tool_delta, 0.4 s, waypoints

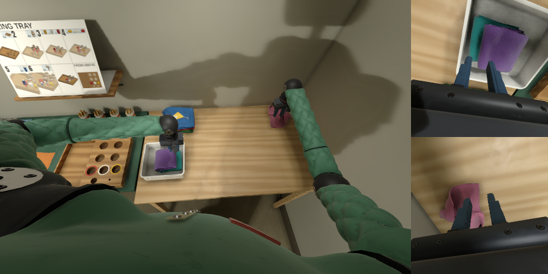R 450 751 658, 3 100 -1, -100 2 -6, 30. L -167 747 413, -3 100 -1, -99 -3 -12, 28. Base. Camera 1678, 0 84 55, 100 0 0

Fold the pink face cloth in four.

R476489599508500523497 L500500500500500500501 B500500500
